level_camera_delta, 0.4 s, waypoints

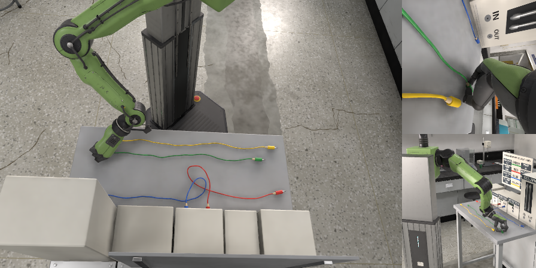R -286 1006 445, -62 76 20, -30 0 -95, 1, tips 18 34 106, 18 58 108, 6 43 71, -10 40 63. Base. Camera 1008, 8 88 46, 100 -9 0

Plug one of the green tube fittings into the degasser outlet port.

R500496499500498500499t503524484i506476481m500500495r500500495 B500500500
